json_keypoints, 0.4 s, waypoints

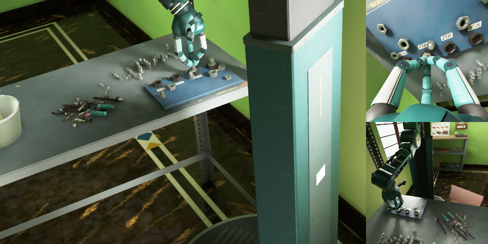R 336 -233 752, 0 -1 -100, 98 18 0, 0, tips 0 -7 153, 7 4 153, -7 4 153. Base. Camera -648 1034 1566, 54 -65 -54, -81 -57 -12
{"arm": {"points": [335.3, -232.0, 872.4, 325.9, -234.4, 752.4, 345.6, -230.9, 752.4], "thumb": [0.0, -6.7, 152.5], "index": [6.9, 4.0, 152.6], "middle": [-6.7, 3.9, 152.8]}, "base": [0.0, 0.0, 0.000]}

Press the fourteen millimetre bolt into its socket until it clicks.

{"arm": {"points": [335.3, -232.3, 857.0, 325.8, -234.2, 737.0, 345.5, -230.4, 737.1], "thumb": [0.0, 4.4, 147.5], "index": [-7.1, -4.0, 144.7], "middle": [7.4, -4.2, 144.8]}, "base": [0.1, 0.0, 0.000]}
